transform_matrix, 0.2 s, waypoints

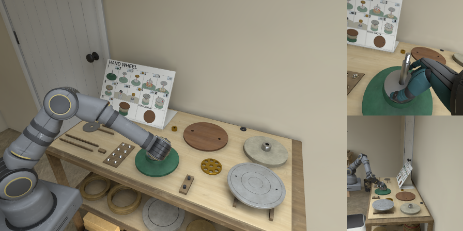R 405 -316 71, 22 52 -83, 91 -41 -1, 47, tips 15 2 104, 12 85 104, 5 38 53. Base. Camera -245 -555 701, 81 21 -55, 26 -97 2
matrix: 0.349 0.910 0.223 0.405 0.750 -0.414 0.516 -0.316 0.561 -0.013 -0.827 0.071; gripper: 0.047; thumb: 0.015 0.002 0.104; index: 0.012 0.085 0.104; middle: 0.005 0.038 0.053
base: 0.000 0.000 0.000

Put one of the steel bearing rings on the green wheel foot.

matrix: 0.341 0.914 0.221 0.405 0.753 -0.406 0.517 -0.316 0.562 -0.010 -0.827 0.115; gripper: 0.049; thumb: 0.013 0.000 0.104; middle: 0.005 0.037 0.055
